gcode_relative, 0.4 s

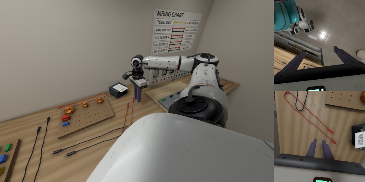R 318 -521 949, 0 0 -100, 82 -57 0, 26. L 270 330 1143, 0 0 -100, 0 100 0, 128. Base. Head -64 35. Camera 108 -79 1355, 36 -74 -57, -90 -44 0

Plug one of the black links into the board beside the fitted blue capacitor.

T1 G91 G1 X-64.3 Y-68.4 Z-0.1
